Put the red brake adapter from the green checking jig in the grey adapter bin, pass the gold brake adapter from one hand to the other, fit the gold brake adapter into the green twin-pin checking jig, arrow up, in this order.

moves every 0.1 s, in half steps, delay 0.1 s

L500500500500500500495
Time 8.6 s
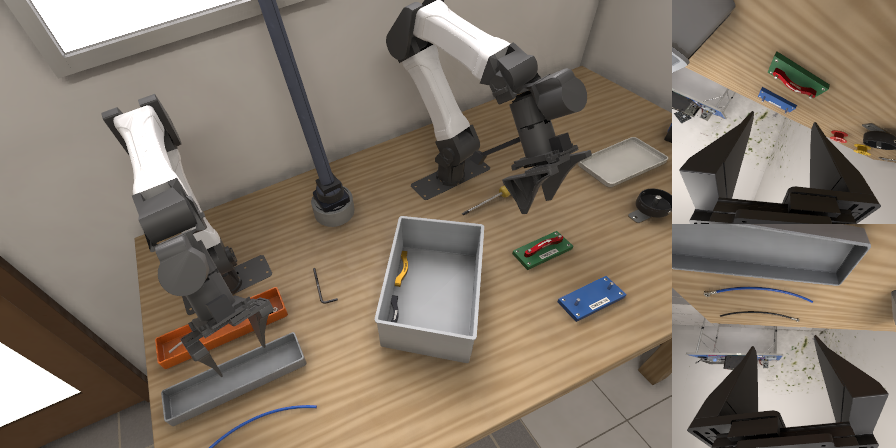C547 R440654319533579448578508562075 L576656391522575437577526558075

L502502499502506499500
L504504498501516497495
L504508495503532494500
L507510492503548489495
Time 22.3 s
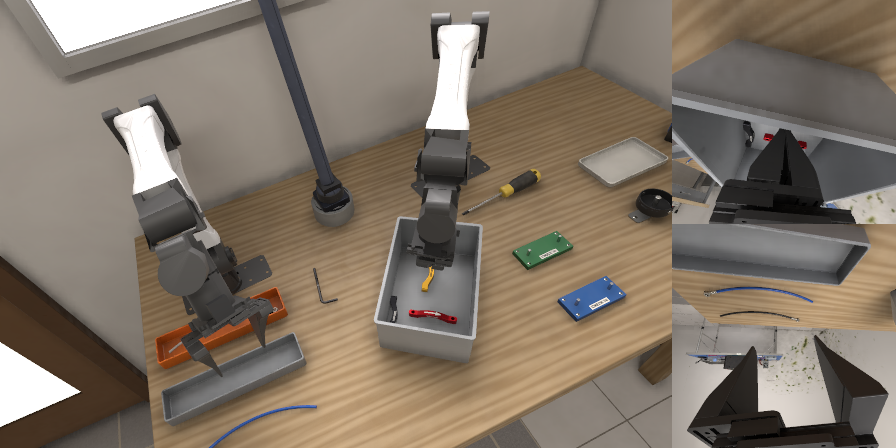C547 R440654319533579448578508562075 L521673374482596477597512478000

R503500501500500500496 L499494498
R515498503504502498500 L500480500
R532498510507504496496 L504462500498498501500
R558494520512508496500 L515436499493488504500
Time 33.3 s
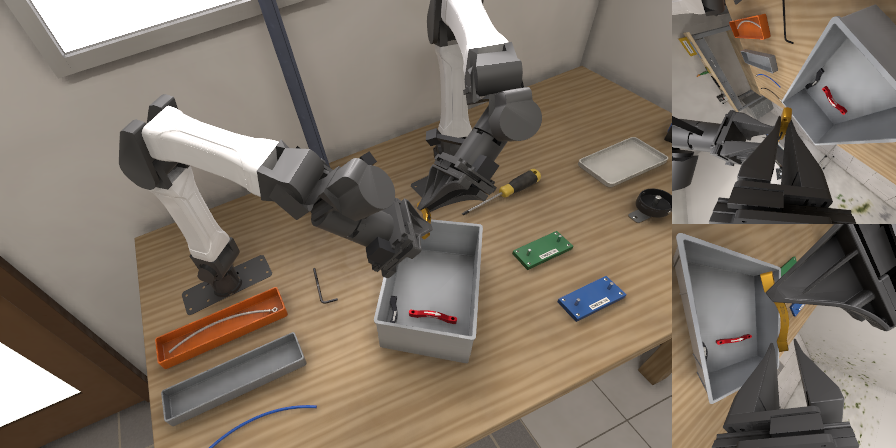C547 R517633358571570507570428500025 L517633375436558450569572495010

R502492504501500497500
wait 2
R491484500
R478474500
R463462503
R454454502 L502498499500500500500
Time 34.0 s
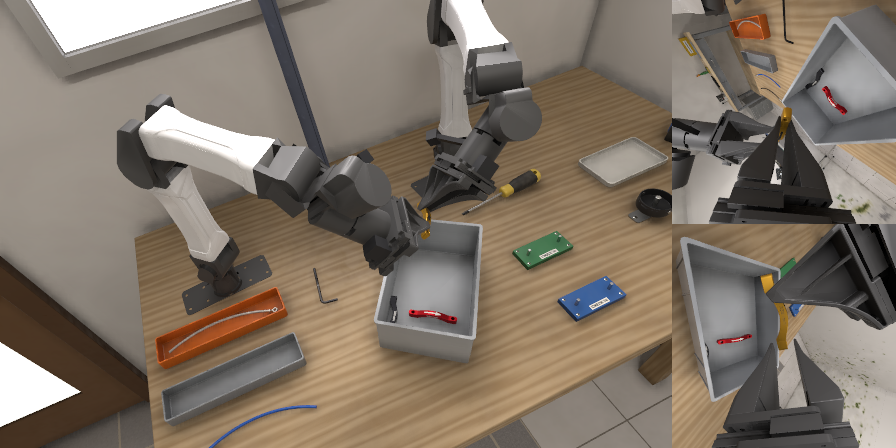C547 R515631359572569507570428500025 L517633375436558450569572495010

R457456500 L516504501497506495500
R467466501 L534514505493516490500
R482480500 L563528508488526481500
L585540512485536476500
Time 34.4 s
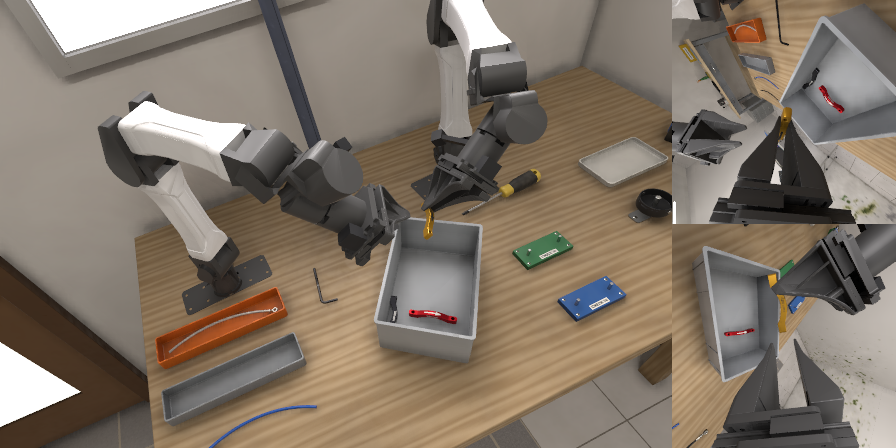C547 R508624359572569507569428500025 L521634376436560452571570491010

L599544514481542472500
L607544515480546470500
R498494501 L608546516480546470500
L608550516480546470500
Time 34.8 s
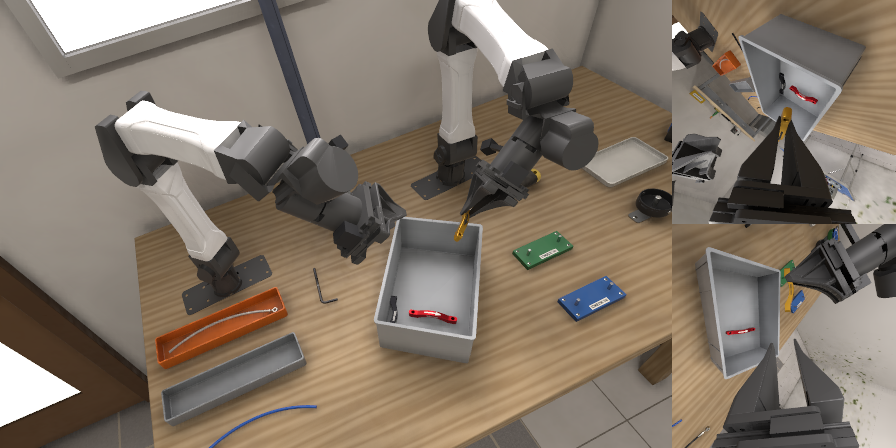C547 R507624359572569507569428499025 L540644379437568463577552464010

L610554517481546467500
L608554516481546467500
L609552516481546467500
L612552516483546466500
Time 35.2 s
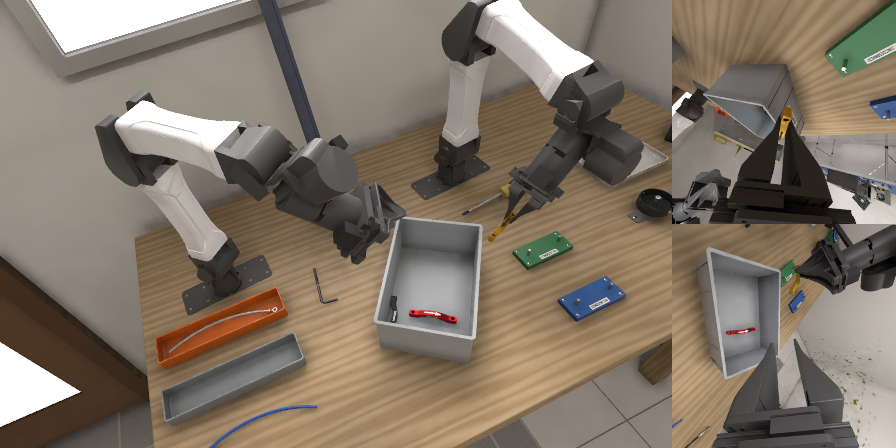C547 R507624359572569507569428499025 L561654382443577473570528434010

L608554514483542468500
L592558513486538473500
L564554510491526482500
L531544509495514491500
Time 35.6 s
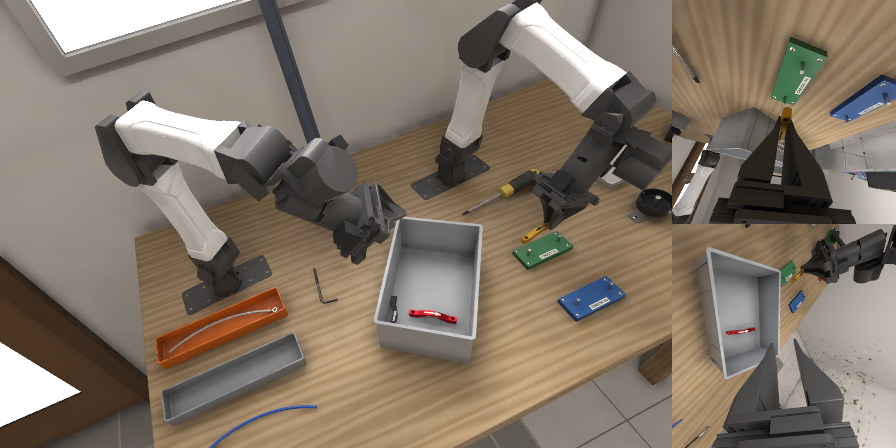C547 R507624359572569507569428499025 L582665384454586478551506414010

L512526505
L502512504
hold
hold
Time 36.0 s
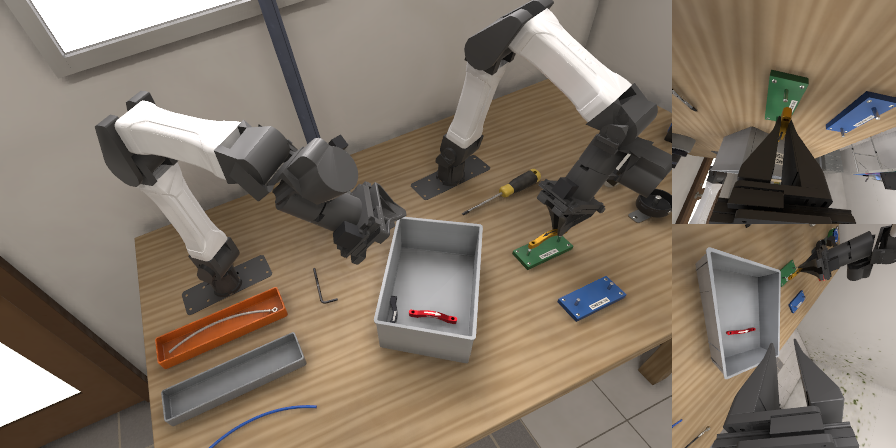C547 R507624359572569507569428499025 L586671385456587479546502411010

L499508503501500502500
L497512504500502504500
L497514504
L499510503
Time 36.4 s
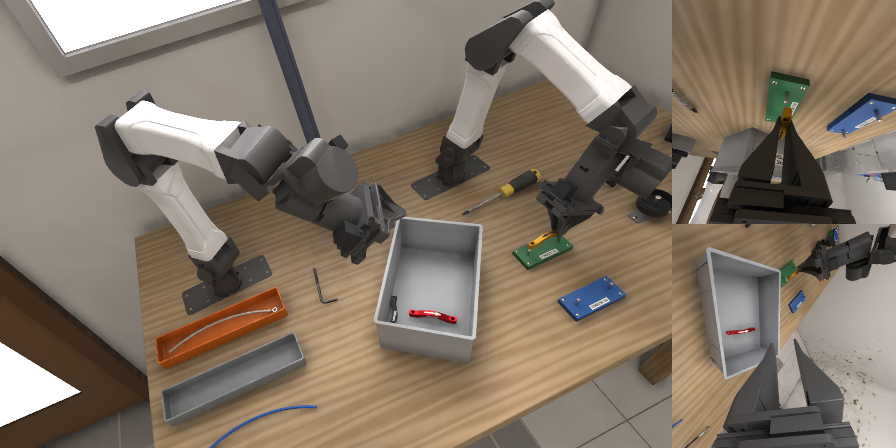C547 R507624359572569507569428499025 L586672386455587479545503411010

L500506500
L500504500
hold
hold
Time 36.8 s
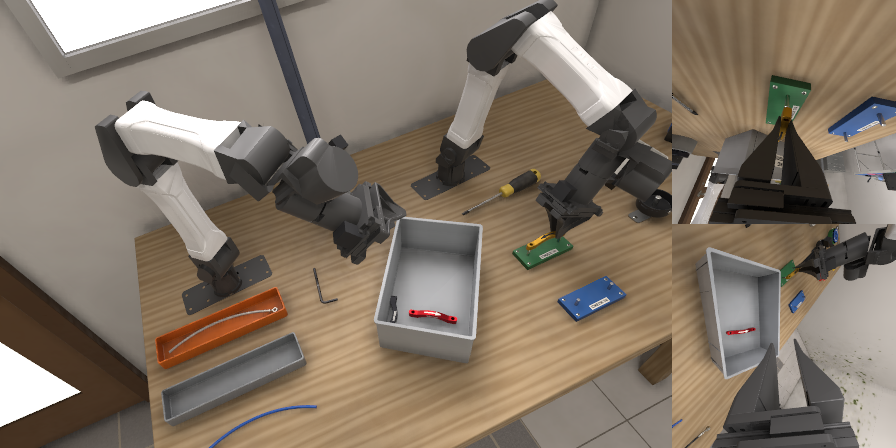C547 R507624359572569507569428499025 L586673386454587480545503411010

L500504500
L500508500
L500510500
L500512500
L500512500
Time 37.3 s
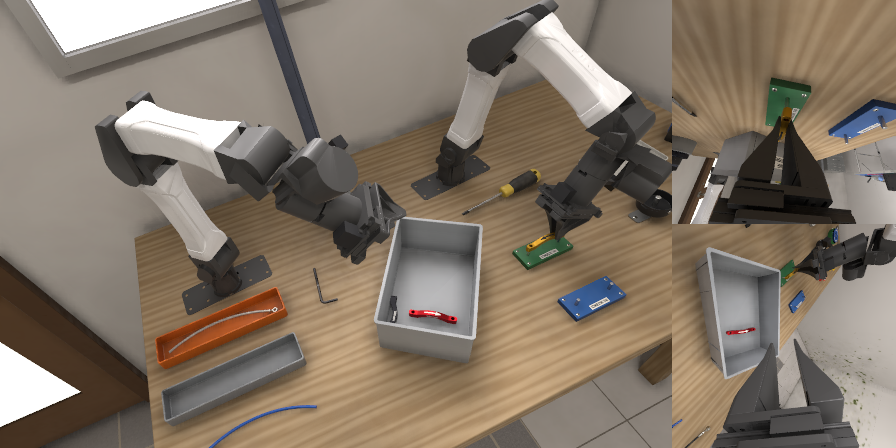C547 R507624359572569507569428499025 L586674386454587480545503411010

L500514500
L501512502
hold
hold
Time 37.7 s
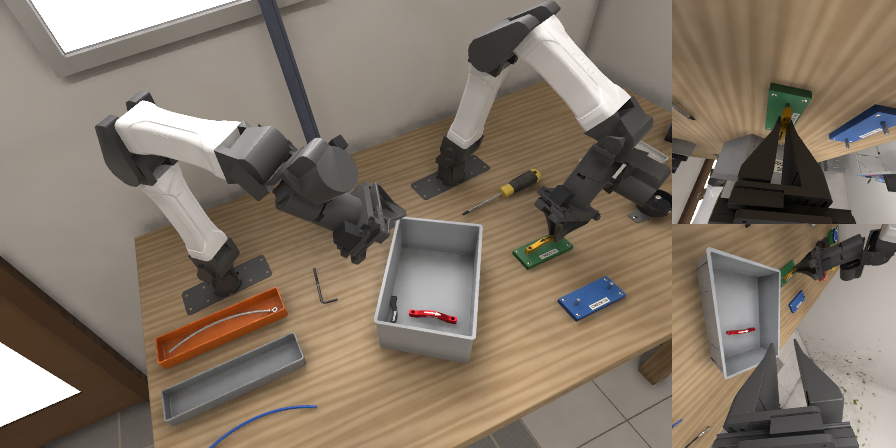C547 R507624359572569507569428499025 L586676386454587480545503411010

hold
L499510498
L497518499
L500522500
L501520502
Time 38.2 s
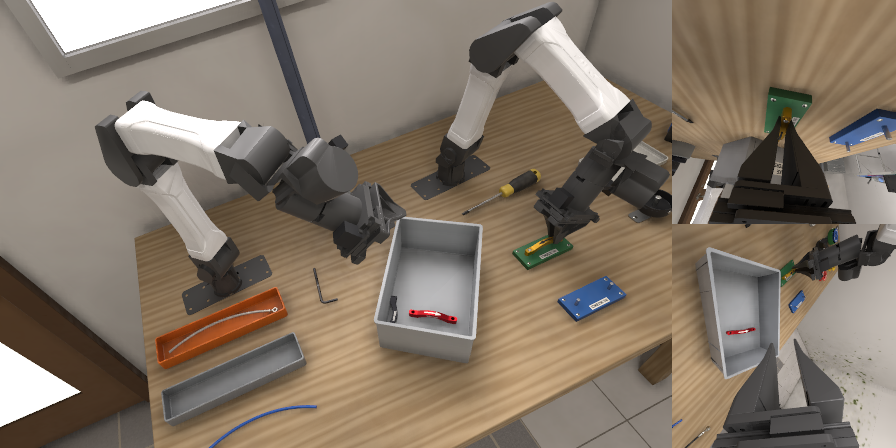C547 R507624359572569507569428499025 L585678386454587480545503411010

L500514500
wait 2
L498510501501500502517
L498508501
hold
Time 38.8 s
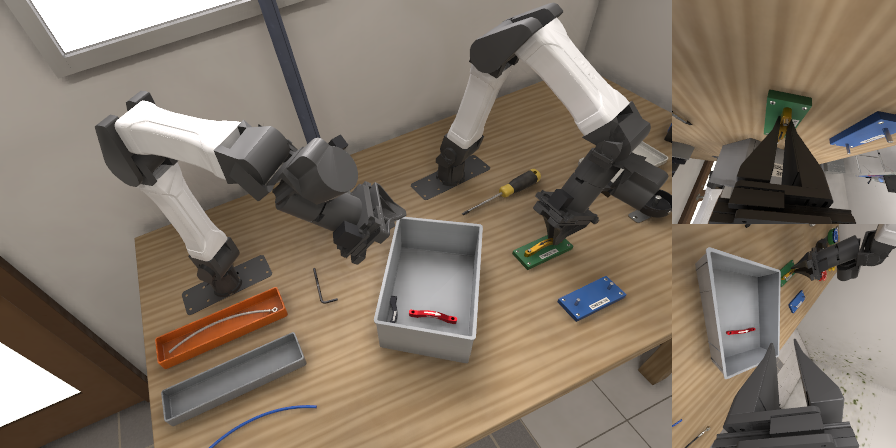C547 R507624359572569507569428499025 L586678386454587480545502411020

hold
hold
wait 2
L502492504
L507474505
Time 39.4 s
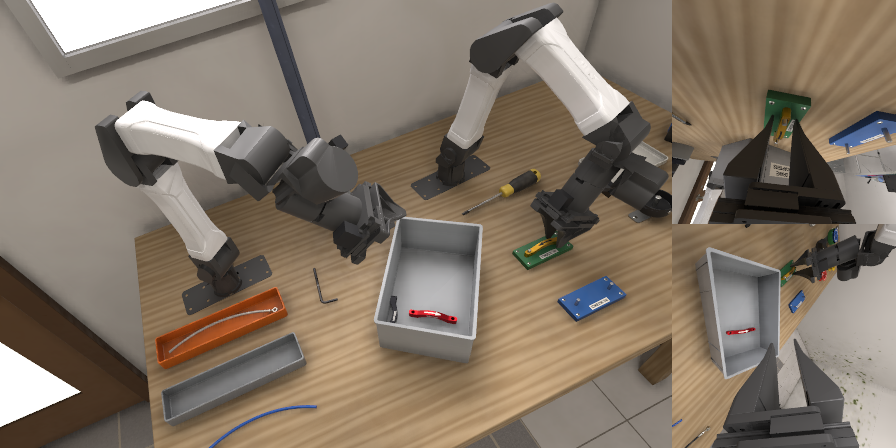C547 R507624359572569507569428499025 L586678386455587479545502411027

L516444505500500500500
L524420508
L533406512496500497500
L536410517
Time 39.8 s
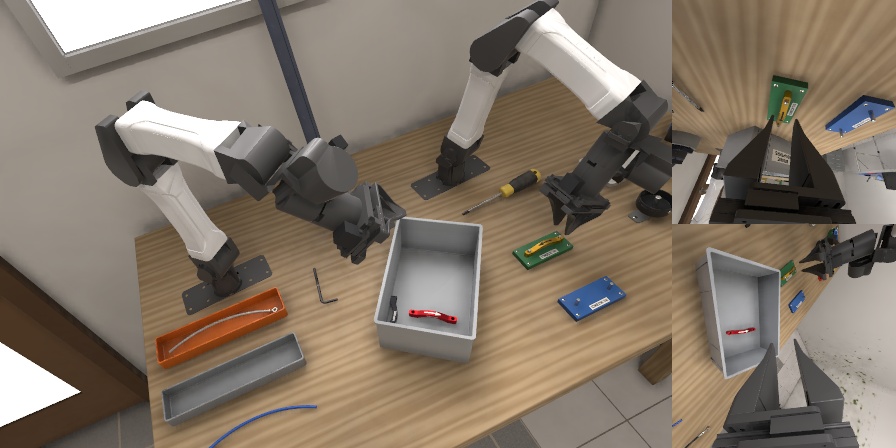C547 R507624359572569507569428499025 L589667387454586480545503411027

L525440514499500498500
hold
hold
L503500501
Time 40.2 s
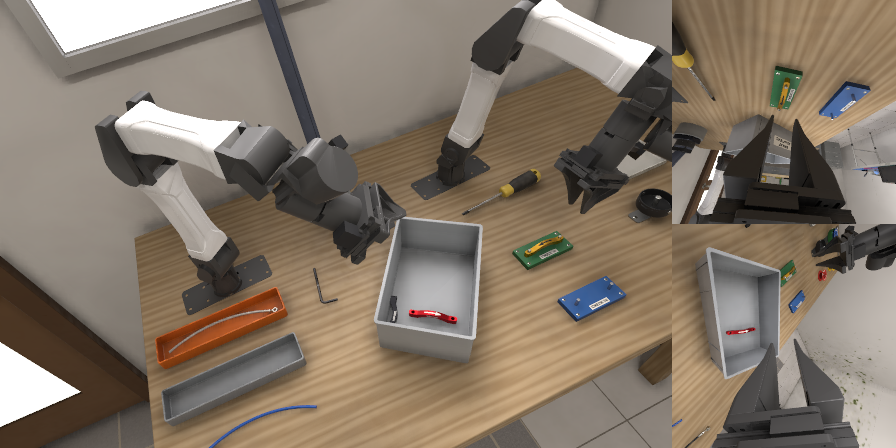C547 R507624359572569507569428499025 L593657389455587479545502411027

hold
hold
hold
hold
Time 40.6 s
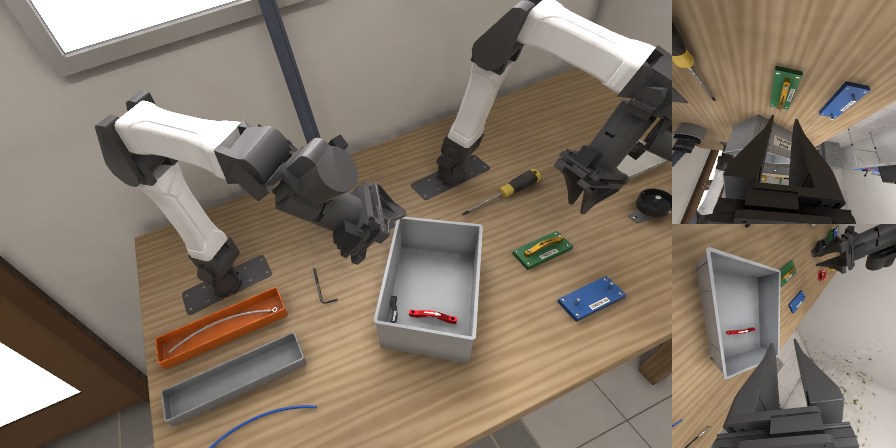C547 R507624359572569507569428499025 L593657389455587479545502411027

L503500501
hold
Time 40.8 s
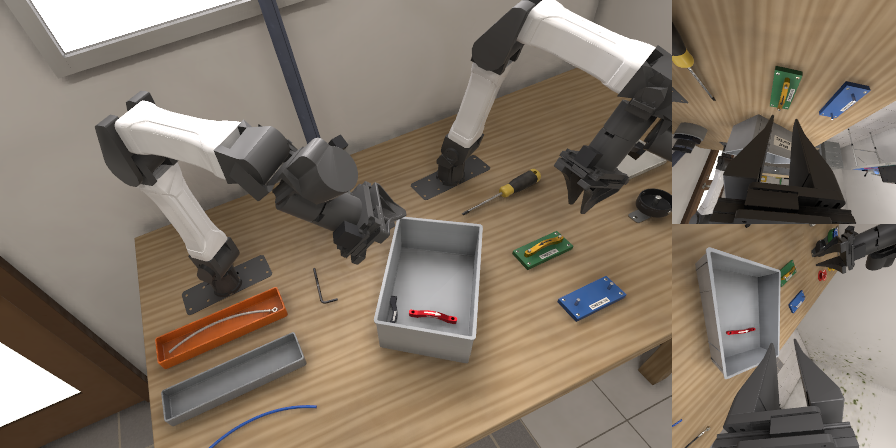C547 R507624359572569507569428499025 L593657389455587479545502411027

hold
hold
hold
hold
hold
hold
hold
hold
hold
hold
hold
hold
hold
hold
hold
hold
hold
hold
hold
hold
hold
hold
hold
hold
hold
hold
hold
hold
hold
hold
hold
hold
hold
hold
hold
hold
hold
hold
hold
hold
hold
hold
hold
hold
hold
hold
hold
hold
hold
hold
hold
hold
hold
hold
hold
hold
hold
hold
hold
hold
hold
hold
hold
hold
hold
R498496501
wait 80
done
